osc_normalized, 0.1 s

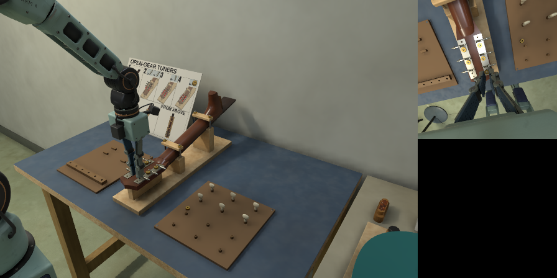R 434 97 119, 1 0 -100, 10 -99 0, 11. Base. Camera -5 -602 672, 64 59 -50, 67 -74 -2

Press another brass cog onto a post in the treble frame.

[0.000, 0.000, 0.000, 0.000, 0.000, 0.000, 1.00, 0.000, 0.000, 0.000]
